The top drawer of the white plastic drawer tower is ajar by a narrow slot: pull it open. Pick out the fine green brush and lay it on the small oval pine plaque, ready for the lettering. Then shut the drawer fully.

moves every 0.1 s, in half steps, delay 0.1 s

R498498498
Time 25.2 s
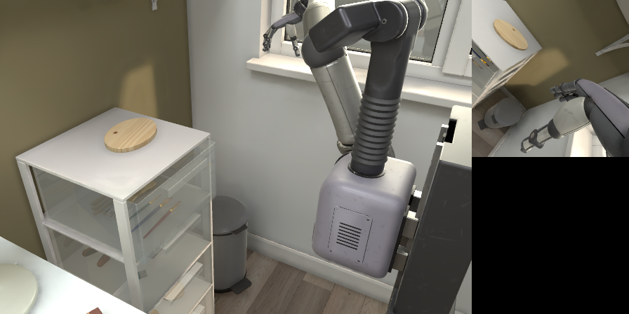C531 R534587541500600500413500549080t513490603i518589604m503590605r489590602e546562462

R498500498
R492506499498500502500
R484520501495500503500e500500500
R471536503493502505500e500500502
R457554503489502506500e502500500
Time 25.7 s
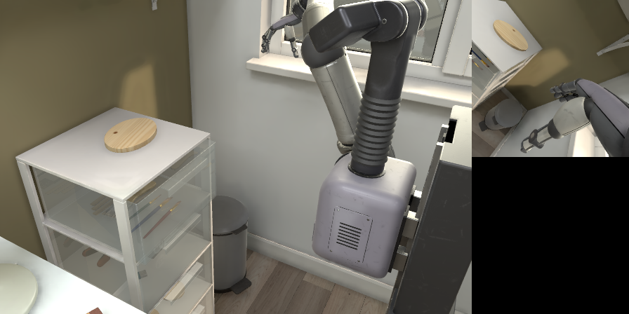C531 R532589541499600498413500549080t513490603i518589604m503590605r489590602e546563462

R443570500487504506500e500500502
R428588493483504507500e500500502
R416604483481504507500e500500502
R404618467476504508500e500502502
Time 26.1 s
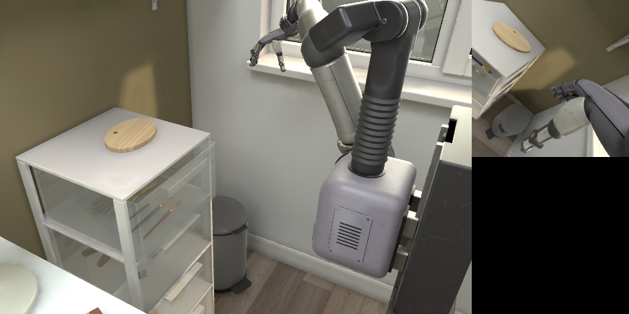C531 R523600541495599490414501550080t513490603i518589604m503590605r489590602e546563462

R393626453476504508500e500502500
R381630437478502508500e500500500
R369624422486498510500e500500500
R359610414495496515500e502498502
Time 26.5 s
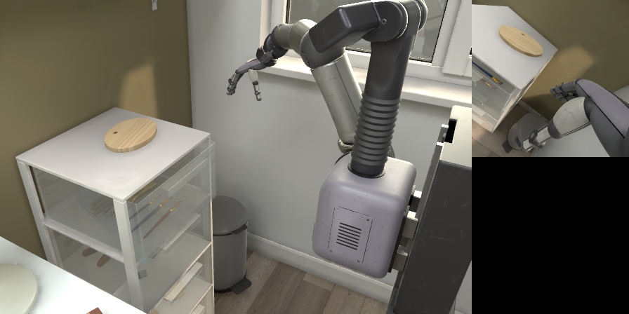C531 R505621534491597478414504551080t513490603i518589604m503590605r489590602e546563463

R347586410508494524500e506498503
R341560409519496530500e509496506
R344534408527500531500e511496506
R358514406530504528500e513494508
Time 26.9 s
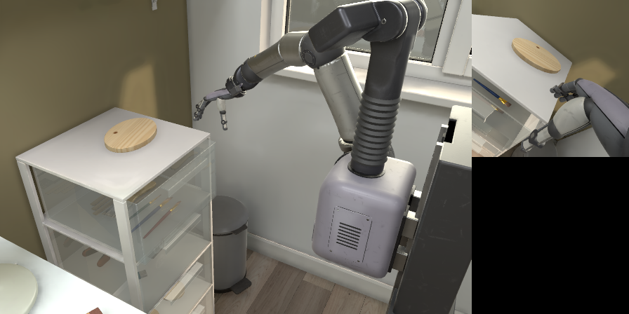C531 R480635520479596481413491549080t513490603i518589604m503590605r489590602e546563463

R379500402529510519500e515494509
R408496397523512508500e517494509
R438498388517514495500e517494507
R466502382511512484500e517494507
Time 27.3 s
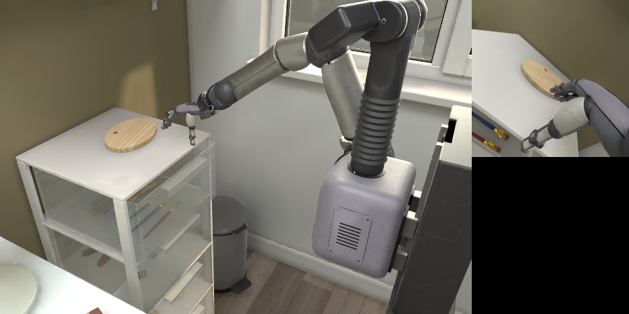C531 R460636505469595497417475550080t513490603i518589604m503590605r489590602e548562464

R489504376506508477500e515494505
R509504378501502470500e516494503
R523504382498498467500
R533504392496494467500
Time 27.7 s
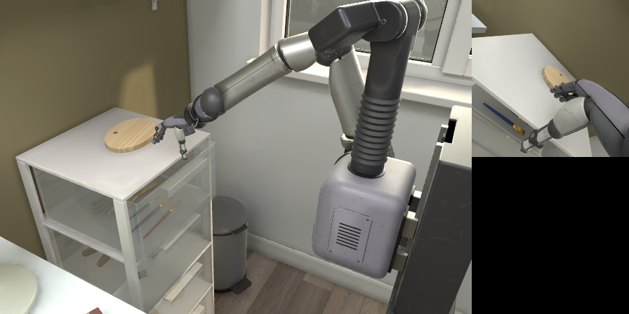C531 R459637485482598502417483553080t513490603i518589604m503590605r489590602e551561465

R535502405497492469500
R532500424496492475500
R526498444497494481500
R516500466498496487500
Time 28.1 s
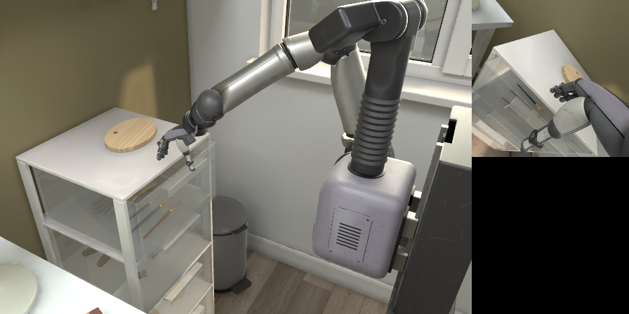C531 R464638471498600500413498550080t513490603i518589604m503590605r489590602e553560466

R509500483
hold
hold
hold
R498518498
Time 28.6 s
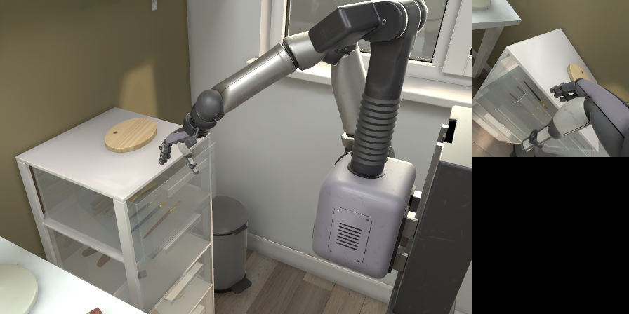C531 R466638468502600499413502549080t513490603i518589604m503590605r489590602e553560466

R498538498
R498552498
R500556498
R500554500
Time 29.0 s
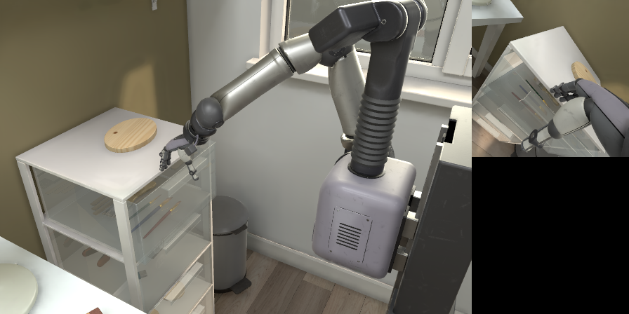C531 R466644467502600499413502549080t513490603i518589604m503590605r489590602e551561464

R500552498
R505550497
R509542494
R520528489498500498500
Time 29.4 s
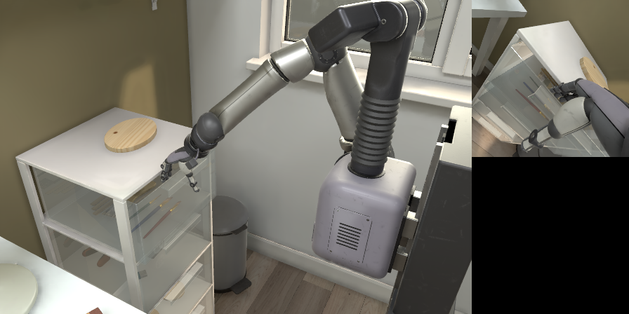C531 R466652467502600499413502549080t513490603i518589604m503590605r489590602e546562460

R532512481495500495500
R550504472490500486500
R565498463486498475500i500494502
R581492455484498467500i500493503
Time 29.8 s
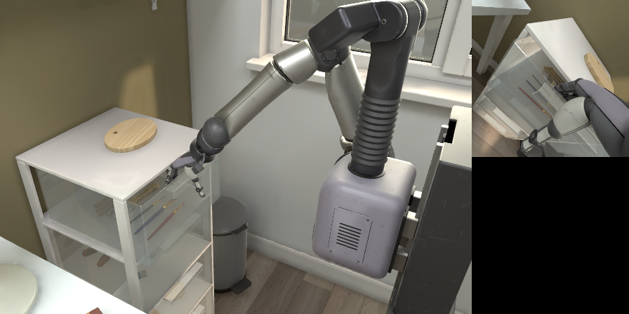C531 R471654464505600496413506549080t513490603i518594602m503590605r489590602e547562458

R593486447480498462500i500493503
R601484443477500459500i500493503
R606484439475500457500e539504570
R606484439475498455500i500494502e534506563
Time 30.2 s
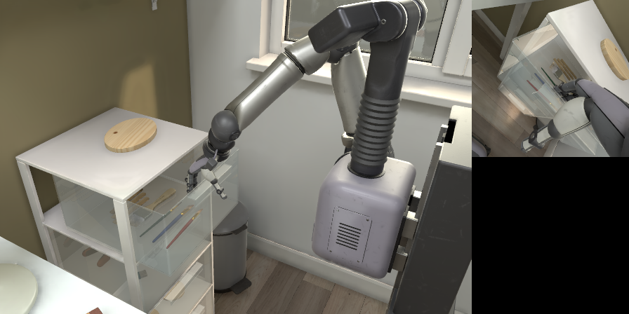C531 R486652456524596486416528547080t513490603i518590604m503590605r489590602e554560468

R601484443477498457500e527508553
R593484447479498460500e521508542
R581486453482500466500e516508535
R566490461486500475500e513510533
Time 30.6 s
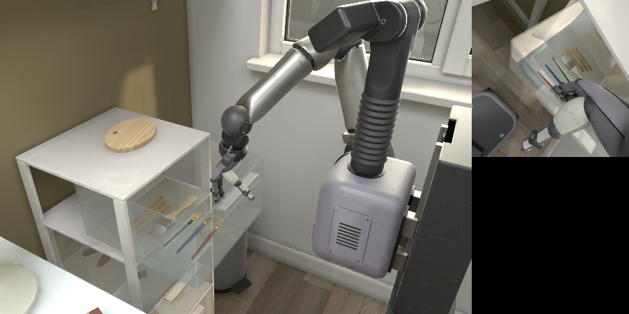C531 R503649447545586474425552541080t513490603i518589604m503590605r489590602e559561477

R550490470493500484500i499496501m500499500e511510532
R525484484
R502474498m500498500
R482460509
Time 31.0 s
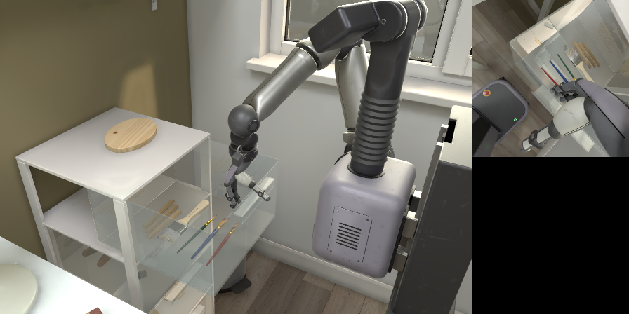C531 R510647443552580471430560539080t513490603i517588604m503590605r489590602e561563482

R471448515m500499500
R467448516i500501500
R471454515i500503499m500501500
R480470509i500503499
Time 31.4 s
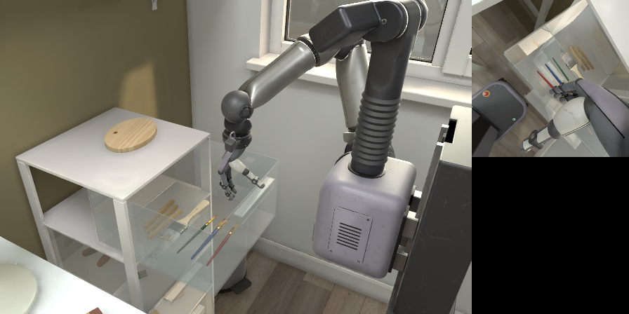C531 R506639445552580471430560539080t513489603i517587605m503589605r489590602e562563483

hold
hold
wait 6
Rm500499500
Ri499503499m500487500r500493501
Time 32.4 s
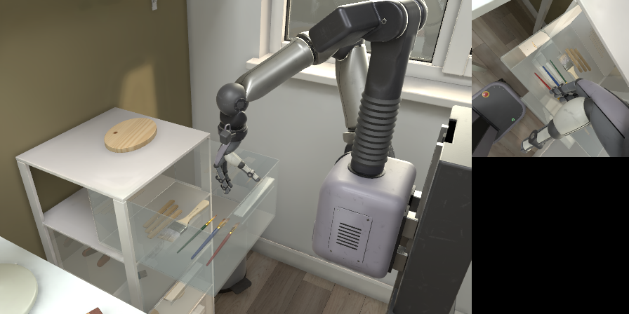C531 R504637446553580471430560539080t513489603i517586605m503590605r489590602e562563483

Ri497503499m500460488r500468497
Ri496502499m501454471r501447476
Rm502465461r502454460
Rm502485470r501478459
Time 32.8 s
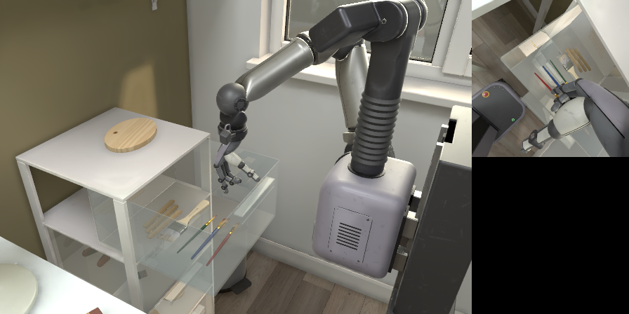C531 R504637446553580471430560539065t513489603i514589604m504545585r491545589e562563483

hold
Rm500499495r501501491
Rr500500497
Re495510517
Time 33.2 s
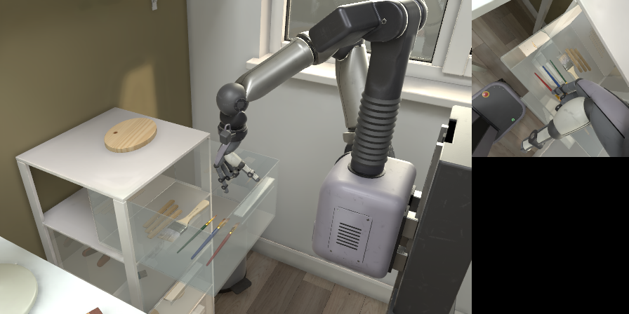C531 R504637446553580471430560539060t513489603i513589604m505537563r492534557e562563483

Rr500500499e490522535
Re483534550
Rt500501500i500499500e480540555
R490502508501500504500t500508501i500492501e482542554
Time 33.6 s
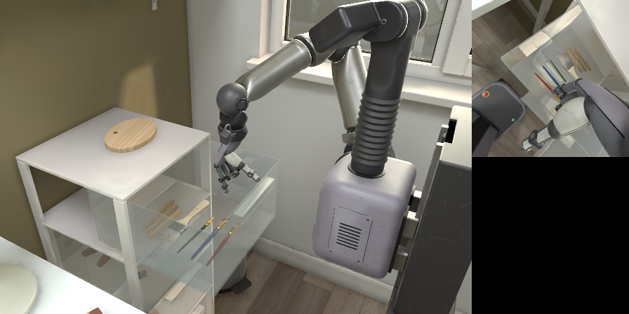C531 R504637446553580471430560539060t513489603i513589604m505537563r492534556e560566487

R475508524504502513500t500511498i500489496e490534543
R458516545508504524500t500513492i500485488e500524533
R440524567511506532500t500513487i500488487
R427530581513508541500t500510489i500490491
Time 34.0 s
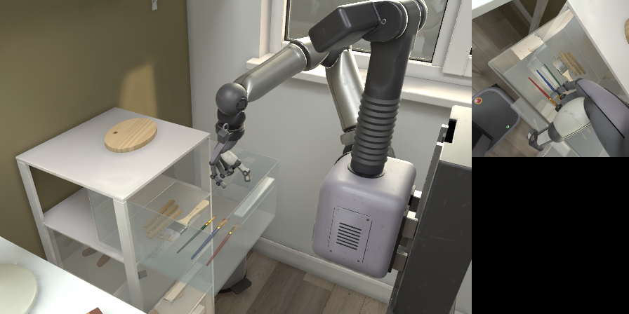C531 R500638451546584472426554541038t513504599i513572597m505537563r492534556e558571495

R419534589514508545500t501511493i501490497
R422540588516508547500t501510498i501489500e508510514
R427548583518508548500t501512499i501490500e500510510
R435564572517508544500t501509500i501495500
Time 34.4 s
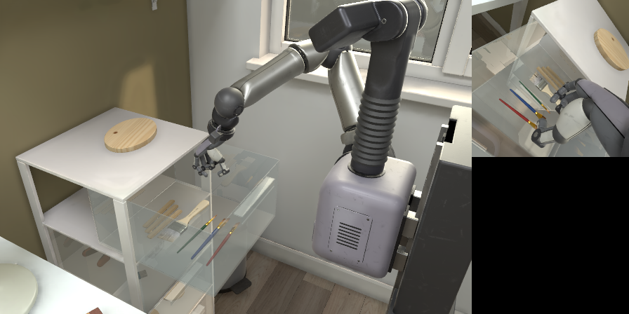C531 R486645465523595477418531548018t514517591i514559592m505537563r492534556e560573498

R443580561514506535500i500496500
R455602547508504524500t499498500i500497499e453522500
R470622531t499500498i501491497m500500498r500500498e437534503
R483638517t500501500i500499500m501500500r500499500e428548508
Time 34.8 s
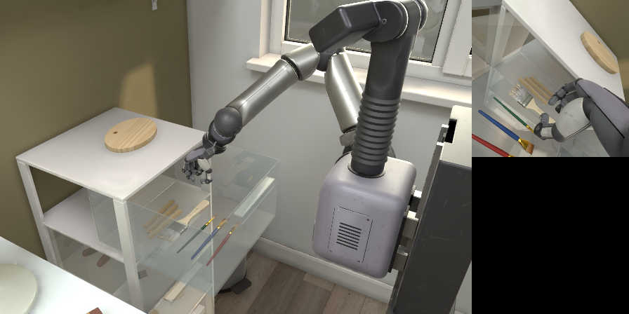C531 R476658476504599484416512553010t514522591i515554591m505536562r492534555e556575498

R493644507502500502500t500501500i500499500m501500500r500500501e425562511
R498644502t500502500i499504501m500500501r500500501
R500640498
R500622498
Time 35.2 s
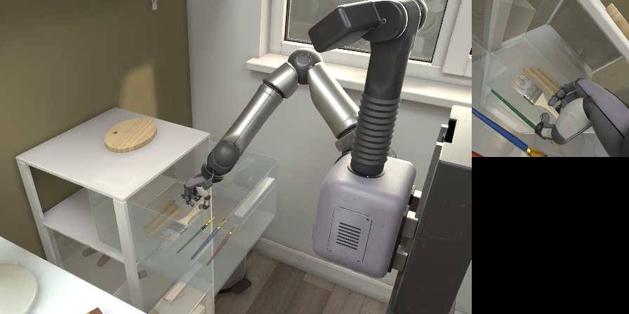C531 R475682477503599484416511553008t514524590i515553591m506536562r492534556e544584500

R501598496
R500562498
R500532498
hold
